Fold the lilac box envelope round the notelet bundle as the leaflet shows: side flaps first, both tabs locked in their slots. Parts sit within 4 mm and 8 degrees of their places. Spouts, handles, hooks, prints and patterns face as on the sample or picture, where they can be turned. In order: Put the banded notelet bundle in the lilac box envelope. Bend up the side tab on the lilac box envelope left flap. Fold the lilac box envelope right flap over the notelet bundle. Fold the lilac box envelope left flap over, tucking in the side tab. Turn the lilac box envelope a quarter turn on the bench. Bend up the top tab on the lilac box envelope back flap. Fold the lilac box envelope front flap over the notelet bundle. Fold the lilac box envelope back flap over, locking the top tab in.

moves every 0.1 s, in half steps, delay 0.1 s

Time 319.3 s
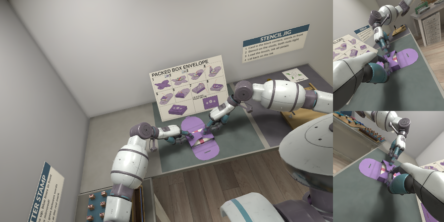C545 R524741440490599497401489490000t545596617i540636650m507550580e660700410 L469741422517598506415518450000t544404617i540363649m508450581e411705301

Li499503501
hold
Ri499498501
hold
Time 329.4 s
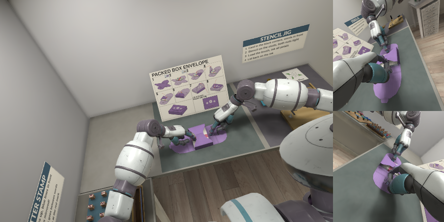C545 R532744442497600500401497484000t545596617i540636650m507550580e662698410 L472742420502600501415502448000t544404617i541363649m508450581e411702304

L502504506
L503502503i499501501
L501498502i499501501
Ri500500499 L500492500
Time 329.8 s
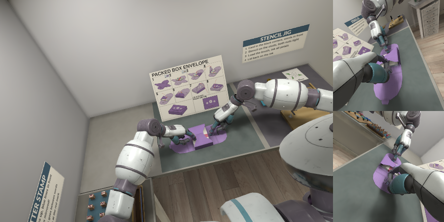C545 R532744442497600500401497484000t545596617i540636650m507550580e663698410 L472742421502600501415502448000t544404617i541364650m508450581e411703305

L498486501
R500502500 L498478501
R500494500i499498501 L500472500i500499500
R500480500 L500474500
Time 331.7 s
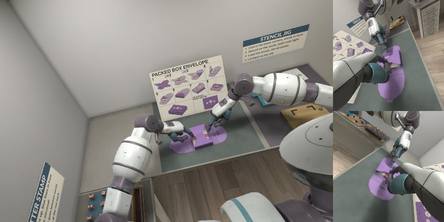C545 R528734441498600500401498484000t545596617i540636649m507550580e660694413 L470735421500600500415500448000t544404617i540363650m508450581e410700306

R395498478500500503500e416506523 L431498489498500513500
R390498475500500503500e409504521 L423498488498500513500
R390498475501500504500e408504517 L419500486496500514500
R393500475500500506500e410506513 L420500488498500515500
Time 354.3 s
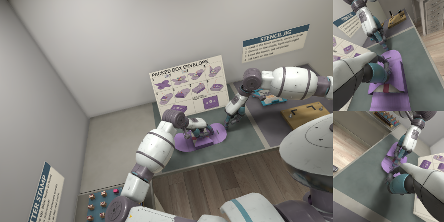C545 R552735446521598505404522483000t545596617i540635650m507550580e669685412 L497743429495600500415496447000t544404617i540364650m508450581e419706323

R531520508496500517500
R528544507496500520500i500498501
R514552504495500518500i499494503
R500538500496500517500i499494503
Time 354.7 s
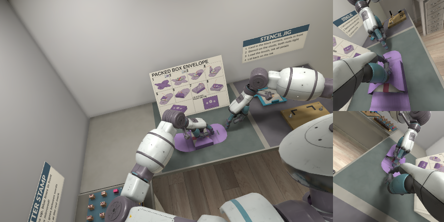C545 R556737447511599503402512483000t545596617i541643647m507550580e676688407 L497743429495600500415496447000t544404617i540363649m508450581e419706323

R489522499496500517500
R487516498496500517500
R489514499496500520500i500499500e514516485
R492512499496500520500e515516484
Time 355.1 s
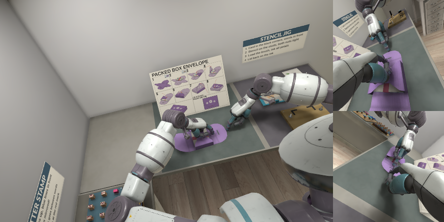C545 R555743446500600500402500482000t545596617i540637650m507550580e679694403 L497743429495600500415496447000t544404617i540363649m508450581e419706323

R493506501496500522500
R493500498494500527500i500504499
R492498499494502529500i500506498
R487500498494502529500
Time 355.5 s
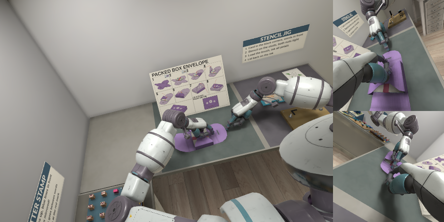C545 R553744446484599497403484482000t545596617i540631652m507550580e682698400 L497743429495600500415496447000t544404617i540364650m508450581e419706323

R482500497493500528500
R478500496494500527500i500509497
R475496496496500520500i501510496
R478492496498500510500i501507497
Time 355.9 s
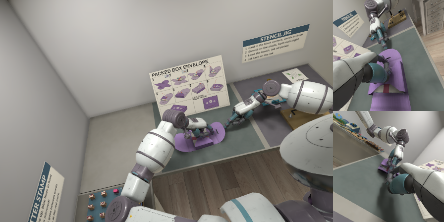C545 R550743446465593493408464484000t545596617i540635650m507550580e684705395 L497743429495600500416496447000t544404617i540364650m508450581e419706323

R486490499498500504500
R494496500
Ri500501499
Ri500499500
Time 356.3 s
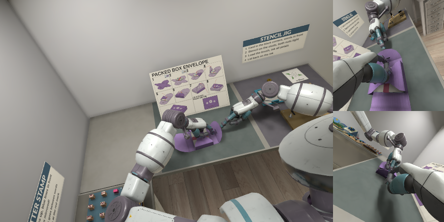C545 R546742445461592492410460484000t545596617i540640648m507550580e683707394 L497743429495600500416496447000t544404617i540364649m508450581e419706323

hold
Ri500501500 Li500501501
Ri500500501
Ri500499501
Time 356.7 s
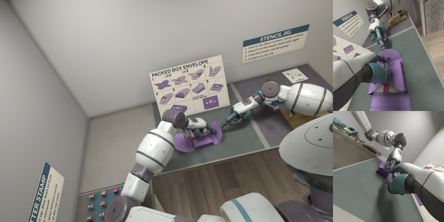C545 R547742445460591492410460484000t545596617i540639648m507550580e683707394 L497743429495600500416496447000t544404617i540364650m508450581e419706323

Ri500498501
R498502501
Ri500499500
Ri500499500
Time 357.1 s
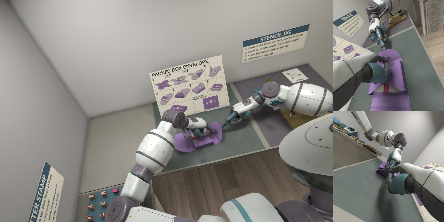C545 R547742445460591492410460484000t545596617i540637649m507550580e683708394 L497743429495600500416496447000t544404617i540364650m508450581e419706323

Li500500499
hold
hold
R510500505 Li500501501
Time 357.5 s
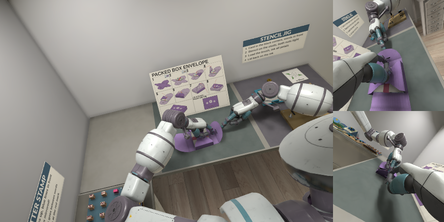C545 R546742445461591492410460484000t545596617i540635650m507550580e683708394 L497743429495600500416496447000t544404617i540364649m508450581e419706323

R518498508e511488498 Li500502501
R528492510502500493500 Li500502501
R529488509504500486500 L500508500i500501501
R521490506502500487500 L500504500
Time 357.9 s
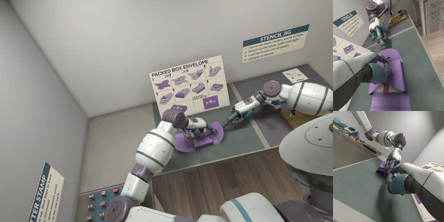C545 R550741446462592492409461484000t545596617i540636650m507550580e684705394 L497743429495600500416496447000t544404617i540364649m508450581e419706323

R510500502 L500500500
R504504502500500497500 L501492502
R505506503502500496500 L500482500
R507506502500500494500 L500464500
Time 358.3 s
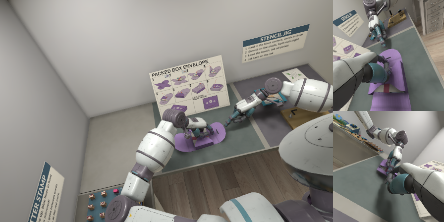C545 R553740447467594493407467484000t545596617i540636650m507550580e686702395 L497743429494600499416495447000t544404617i540364650m508450581e419706323

R508508501500500494500 L496450498i500500499
R508510501 L480452496500500500500
R507510502500500497500 L459466493500500497500i500499499
R504512502 L433482490500500494500i500499500
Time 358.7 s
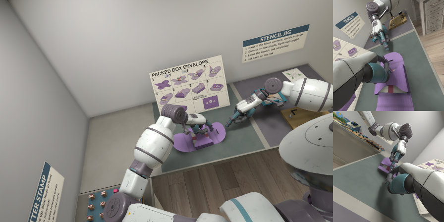C545 R554742447470595494406470483000t545596617i540636650m507550580e686702395 L496734429493600499416494447000t544404617i540365650m508450581e418702324

R500512500500500500500 L413496486501500492500
R496516498500500503500 L406506484501500492500
R496516498500500506500 L413512486502500493500e475484447
R494514500500500506500 L438524490502500496500
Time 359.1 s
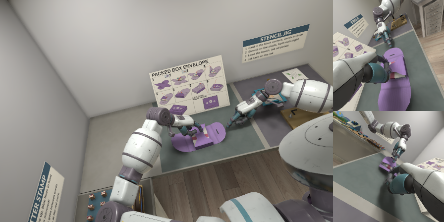C545 R555744447470595494406470483000t545596617i540636650m507550580e686703395 L480733426498600500415498447000t544404617i540364650m508450581e413700315

R494514500500500506500 L463538495500498497500
R494512500498500504500 L485544498500500497500
R496512498498500504500 L494540500500500497500
L500526500
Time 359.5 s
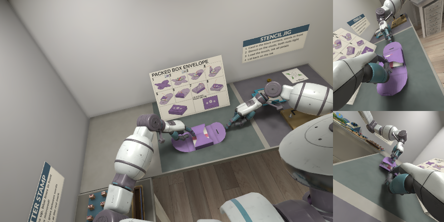C545 R554747447467594493407466484000t545596617i540636649m507550580e685706393 L471739425501600501416501446000t544404617i540364650m508450581e411700308

R494504500500500503500 L502516499
R476512506498500507500
R457520511496500511500
R454514517e462520515
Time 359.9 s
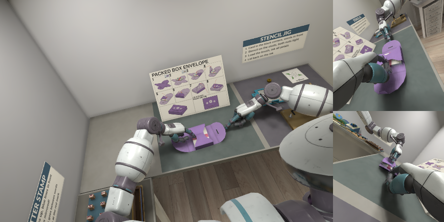C545 R552748447464593493408463484000t545596617i540636649m507550580e684708393 L471742425503600501416503446000t544404617i540363649m508450581e411701307

R463500522e469504519
R472490519501500502500e473496518 Li500502501
R472488511
R474480510
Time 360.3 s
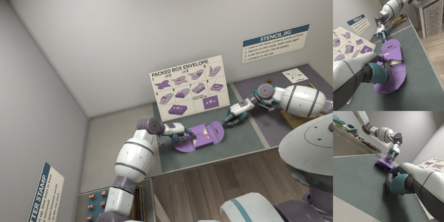C545 R543749451460591491410460484000t545596617i540636650m507550580e677711397 L471742425503600501416503447000t544404617i540363649m508450581e411701307

R471476507502500499500
R470470505503500492500
R469468501504500483500
R466464498506500479500
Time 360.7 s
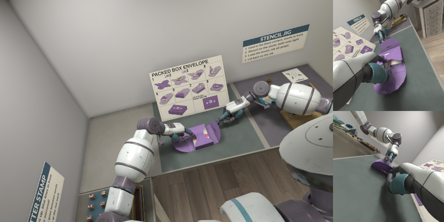C545 R538745452462592492409461483000t545596617i540635650m507550580e672709400 L471742425503600501416503446000t544404617i540363650m508450581e411701307

R463468495504500478500i500502500
R465474494506502476500i500503499 Li501502500
R468482494504502478500
R478490496502500485500i499502499
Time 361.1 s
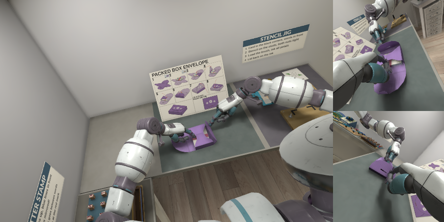C545 R532739451476597495405476482000t545596617i541636650m507550580e666700407 L471742425503600501416503446000t544404617i540363649m508450581e411701307

R489496499501500492500i499501500e486482515
Li500503502
Li500504502
Li500503502
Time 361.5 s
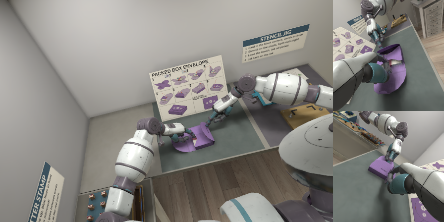C545 R529737451483599496403483482000t545596617i540638649m507550580e662696411 L471742425503600501416504446000t544404617i540363649m508450581e411701307

Li500503501
hold
R494502500502500496500
R485500498504500489500i500499500
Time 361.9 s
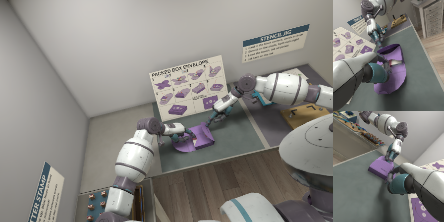C545 R529737451483598496403483482000t545596617i540638649m507550580e662696411 L471742425503600501416504446000t544404617i540364650m508450581e411701307

R480500496504500483500
R483502496504500483500
R492508499i500498500
R497512500i500498500
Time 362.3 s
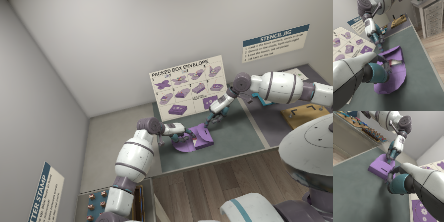C545 R526737450492600499402492482000t545596617i540637649m507550580e658693414 L471742425503600501416504446000t544404617i540364649m508450581e411701307

R498514501 L500506503
R500514500i500497501
R500512500 L500506506
Ri500496502 L500506506
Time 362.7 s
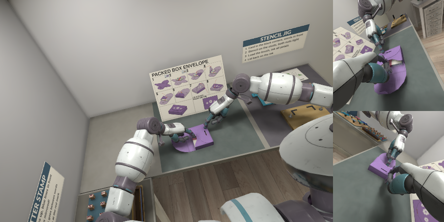C545 R526738450492600498402492482000t545596617i540637648m507550580e657694414 L471742425503600501416504446000t544404617i540364650m508450581e411702308

L500502506
L500496503
L500486503i499501501
Ri500496502 L500476503
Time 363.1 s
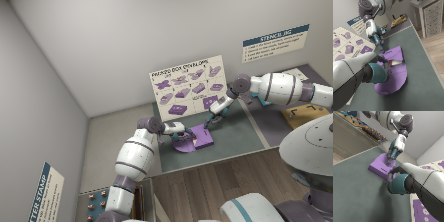C545 R526739450491600498402491482000t545596617i540637649m507550580e657694413 L472741425503600501415503447000t544404617i541366650m508450581e412702308

L494464500i499499500
Ri500495502 L485456495500500500500i500498499
Ri500495502 L463460485502500496500
L437474473501500492500e479472455
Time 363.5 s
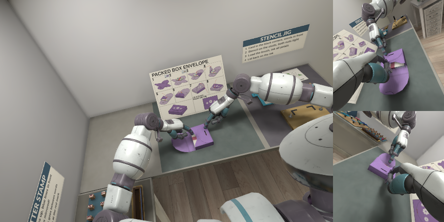C545 R526738450491600498402491482000t545596617i540637649m507550580e657694413 L470734425502600501416503447000t544404617i540365650m508450581e411699309

L414490466501500489500e477472440
L404498467501500489500
R500510500i500495502 L404508470502500487500
L405512477502500487500
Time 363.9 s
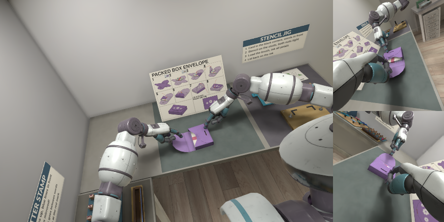C545 R526738450491600498402491482000t545596617i540636649m507550580e657694413 L453732418510599502416509447000t544404617i540364650m508450581e407694298

L420530482504500486500
Ri499495502 L443556489502500485500
L475572496503500482500e508528488
L505570503503500479500e513536497
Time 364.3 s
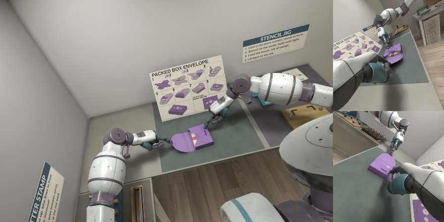C545 R526738450491600498402491482000t545596617i540636650m507550580e657694413 L439739415520598505418520447000t544404617i540364650m508450581e406695291

L522554507504498480500e513534499
L524534509504498486500
L518516505503500492500
L508504503502500496500
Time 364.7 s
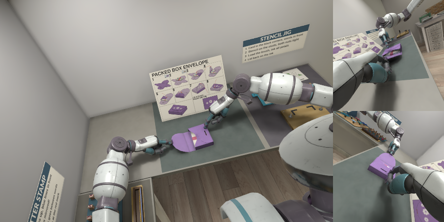C545 R526738450491600498402491482000t545596617i540636650m507550580e657694413 L443748416532594508421531447000t544404617i540364650m508450581e408701291

hold
Ri499494502 L501502502
hold
hold
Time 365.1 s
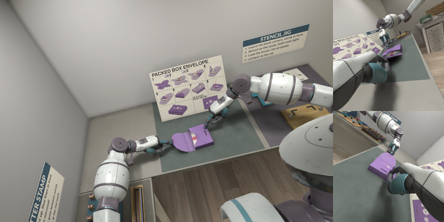C545 R526738450491600498402491482000t545596617i540636650m507550580e657694413 L444749416533594508421532447000t544404617i540364650m508450581e409702291

hold
L511510504501500492500
L524518506504500486500
L535516509502500487500
L536500511
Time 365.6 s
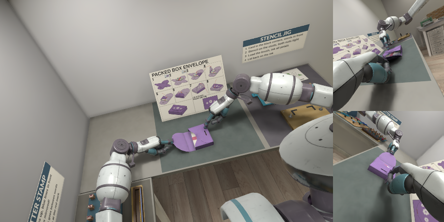C545 R526738450491600498402491482000t545596617i540636650m507550580e657694413 L448751417539592509423538448000t544404617i540364650m508450581e410705291

L535488509
Ri499495502 L531484508
L529476509
L531470508
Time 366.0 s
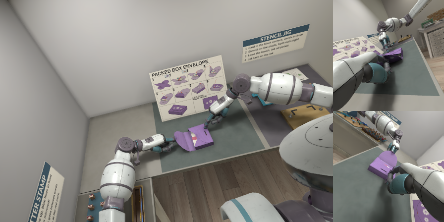C545 R526738450491600498402491482000t545596617i540636650m507550580e657694413 L454748419540591509424538448000t544404617i540364650m508450581e411706292

L535464509
L538464509e495488510
L545466511
L549474510
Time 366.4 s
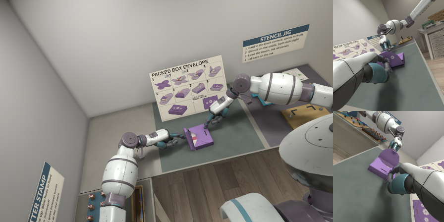C545 R526738450491600498402491482000t545596617i540636650m507550580e657694413 L462741420540591509424538448000t544404617i540365650m508450581e410705294

L550484512
L549496513500500500500i500498499
L542504511500500506500
L532508509496500511500
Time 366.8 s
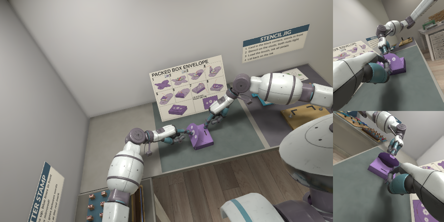C545 R526738450491600498402491482000t545596617i540636650m507550580e657694413 L472738422539592509424538448000t544404617i540364650m508450581e411706297

L521504506495500518500
Ri500495501 L512500505496500522500i501499500
L507498502497500518500i501500500
Le495486507
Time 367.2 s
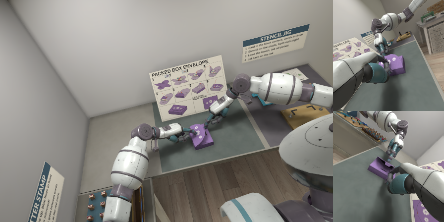C545 R526738450491600498402491482000t545596617i540636649m507550580e657694413 L475739423527596507420527447000t544404617i540363649m508450581e411704300

hold
Ri499494502
Li500501500
Ri499493503
hold
L501502502498500504500i500502501
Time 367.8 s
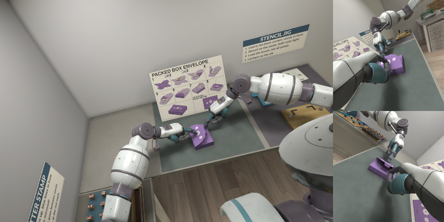C545 R526738450491600498402491482000t545596617i540636649m507550580e657694413 L475739423526596506419525447000t544404617i540363649m508450581e410702301

Ri499494502 L501500502497500508500
L501500502496500511500
L498500501498500513500
L497502500498500510500i499502501
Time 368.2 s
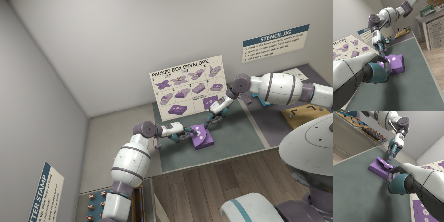C545 R526738450491600498402491482000t545596617i540636649m507550580e657694413 L475738423521598505418520446000t544404617i541363649m508450581e410701302

hold
hold
Ri500495503 L500504503500502503500i499503501
hold
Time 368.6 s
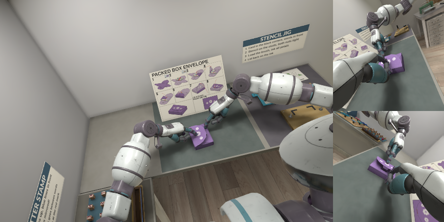C545 R526738450491600498402491482000t545596617i540636650m507550580e657694413 L475738423518598504417517446000t544404617i540363649m508450581e410700303

hold
Ri499495502 Li500503501
Ri499494502
hold
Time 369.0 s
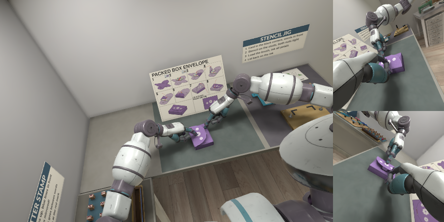C545 R526738450491600498402490482000t545596617i540636650m507550580e657694413 L475739423517598504417517447000t544404617i540364650m508450581e410701303

hold
Ri499495501 Li500502501
hold
Ri499497501 L497502500
Ri500496501 L497504500
